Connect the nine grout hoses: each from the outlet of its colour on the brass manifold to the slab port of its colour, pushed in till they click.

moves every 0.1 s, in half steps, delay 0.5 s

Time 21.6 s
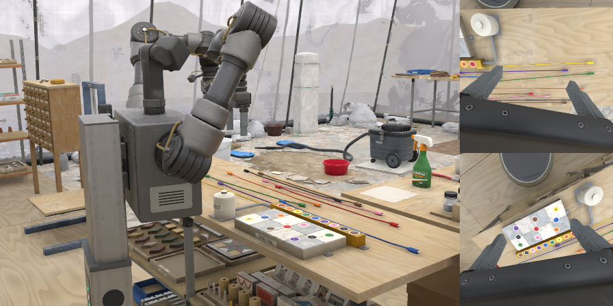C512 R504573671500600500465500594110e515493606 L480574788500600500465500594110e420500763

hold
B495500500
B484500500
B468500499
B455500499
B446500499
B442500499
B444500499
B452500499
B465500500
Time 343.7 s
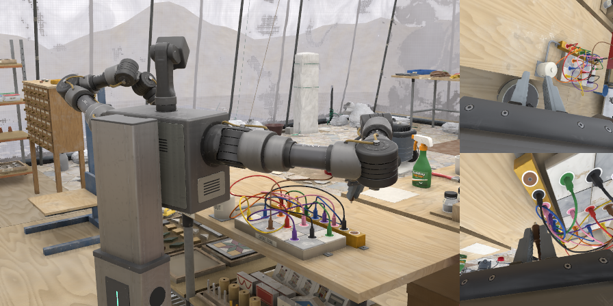C512 R595630659483585550406501466013e585576566 L451585765560580499551461424024e349547771

hold
hold
hold
R500506500
R502512499
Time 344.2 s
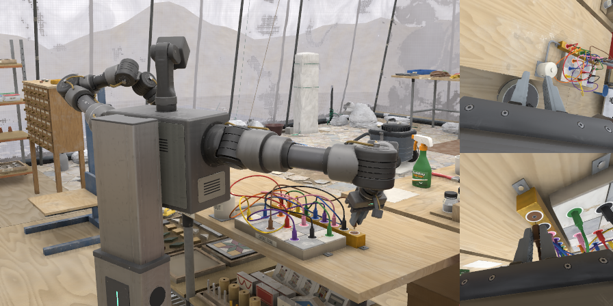C512 R596645657483585550406500467013e584577565 L451585765560580499551461424024e349547771

R502516499
R500514500
R500514500
R500514500
R500518500
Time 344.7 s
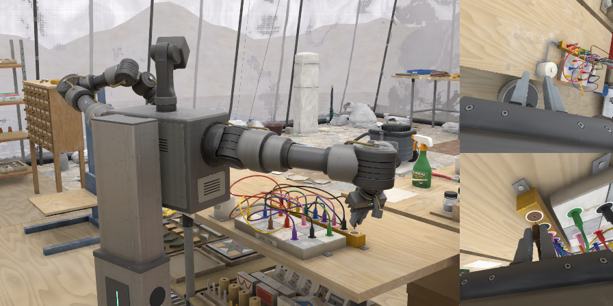C512 R596646657483585550406500467013e585577565 L451585765560580499551461424024e349547771

R500528500
R500534500
R500538500
R500538500
R500534500
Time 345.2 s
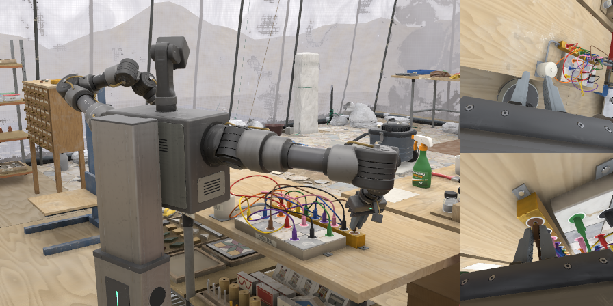C512 R596649656483585551406500467013e585578565 L450585765560580499551461424024e349547771

R502518499
R502508499
R500502500
R500498500
hold
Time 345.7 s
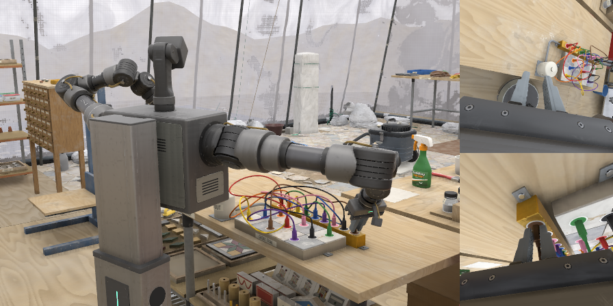C512 R596650656484584552405502467013e584578565 L450585765560580499551460424024e349547771

R500496500
hold
hold
R500496500500500500511
hold
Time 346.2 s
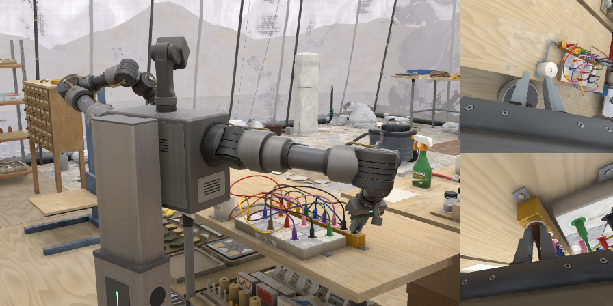C512 R596650657483585551406500467013e585578565 L451585765560580499551461424024e349547771

hold
hold
hold
R500502500
R504484489
R510452472
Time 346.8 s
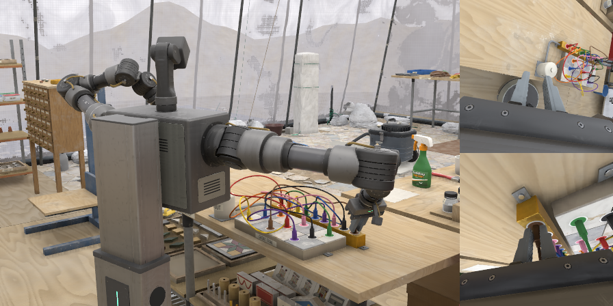C512 R596650657483585550406500467024e585578565 L451585765560580499551461424024e349547771

R514414457
R515392454
R510378463
R503372477
R497392488
R494434496
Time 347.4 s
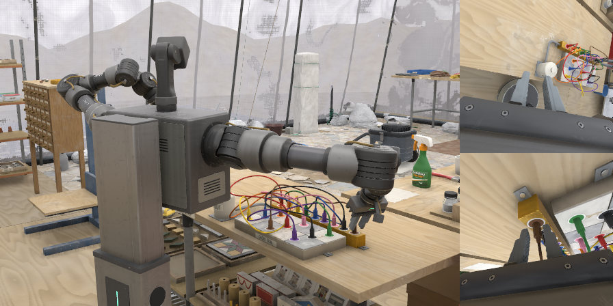C512 R597646655483585550406500467024e584576564 L451585765560580499551461424024e349547771

R495470498
R495484498
R495486498
R495484498
R493484499
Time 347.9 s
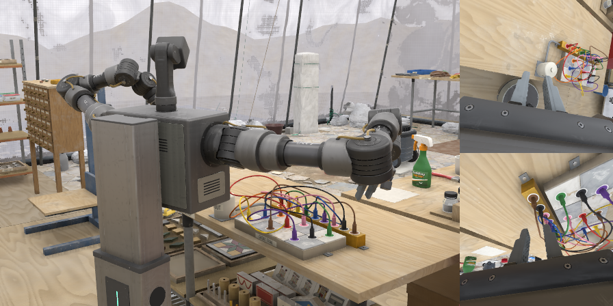C512 R598619647483585551405501467024e580570559 L451585765560580499551461424024e349547771

R493484499
R495484498
R496486495
R496484495
R494484496
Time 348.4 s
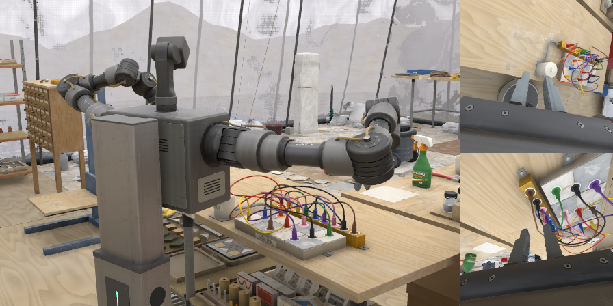C512 R597613646483585550405500467024e581570559 L451585765560580499551461424024e349547771

R493484499e497496499
R493484499e497494499
R495484498e497492499
R494480496e495490498
R480454489e479448481
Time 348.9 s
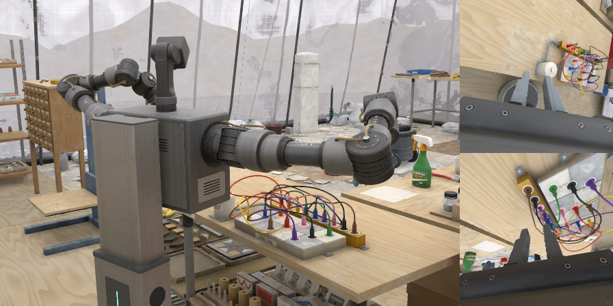C512 R596609645483585550406500467024e581570559 L451585765560580499551461424024e349547771

R462422482e459410465
R451404478e443386459
R453414481e439392465
R471452488e458438479
R489480496
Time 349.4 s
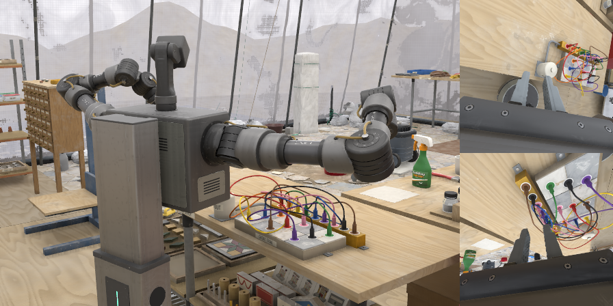C512 R594605645483585551405500467024e579566558 L451585765560580499551461424024e349547771

hold
hold
hold
hold
hold
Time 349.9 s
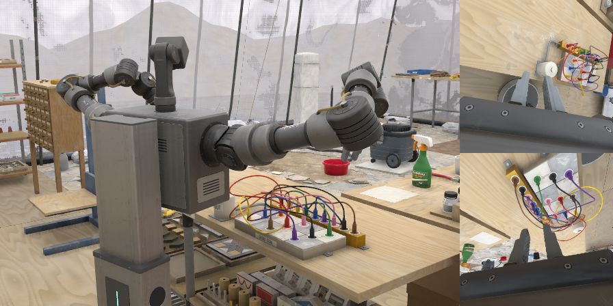C512 R585589641483585550406501467024e569547552 L450585765560580499551461424024e349547771

hold
hold
hold
hold
hold
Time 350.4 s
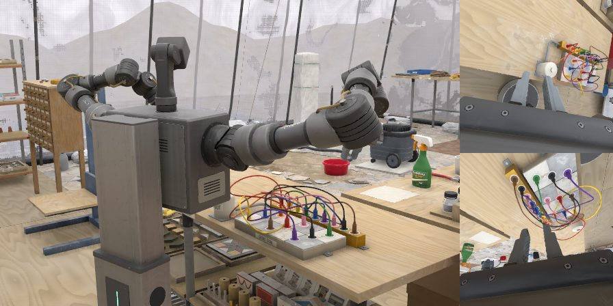C512 R585588641483585550406500467024e569547552 L450585765560580499551461424024e349547771

hold
hold
hold
hold
hold
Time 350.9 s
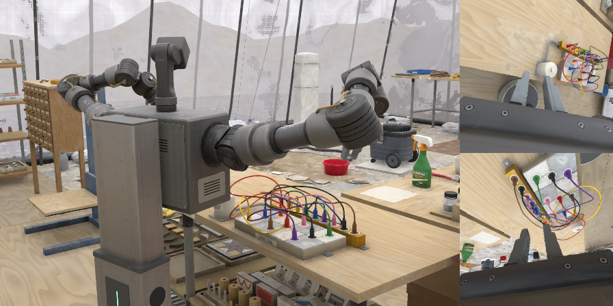C512 R585588641483585550406500467024e569547552 L451585765560580499551461424024e349547771

hold
hold
hold
hold
hold
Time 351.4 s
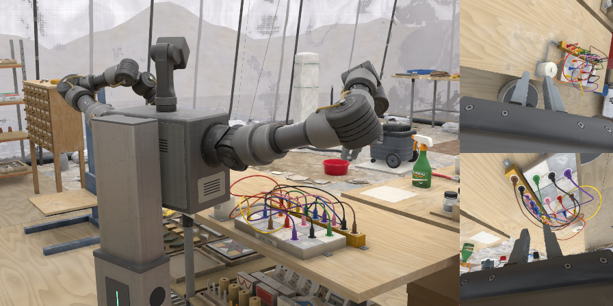C512 R585588641483585550406500467024e569547552 L451585765560580499551461424024e349547771

done
